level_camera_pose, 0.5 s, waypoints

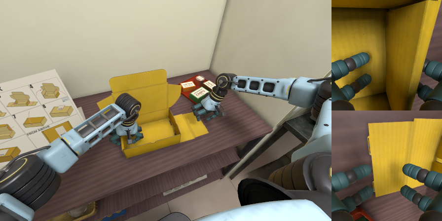R 172 539 438, -33 94 -10, -89 -35 -29, 40, tips 19 -28 112, 19 28 113, -19 28 112, -19 -28 112. L -182 558 324, -23 97 -7, -93 -24 -29, 46, tips 19 31 115, 19 -31 114, -19 -31 115, -19 31 115. Base. Camera 574, 0 74 67, 100 0 0
R543635359467594490411465471040t500500500i500500500m500500500r500500500 L455639331477597493407476471046t500500500i500500500m500500500r500500500 B500500500

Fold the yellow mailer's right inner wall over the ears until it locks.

Rt500500501m500501500 L455643332480598494407479470046
